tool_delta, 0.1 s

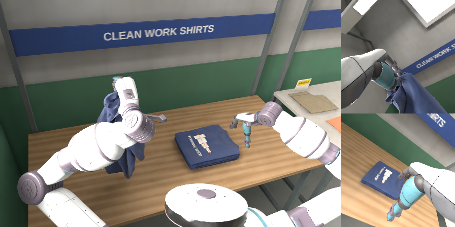R 424 948 1054, 0 100 0, -34 0 94, 119, tips 21 -14 152, 30 130 154, 6 130 155. L -140 619 897, -35 57 74, 25 82 -52, 1, tips 20 -46 152, 32 -67 155, 6 -68 155. Base. Camera 1262, 5 62 78, 100 -8 0

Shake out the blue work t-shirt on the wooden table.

R500500500 L502519524498500500499t505472488i497519491m501510495 B500500500
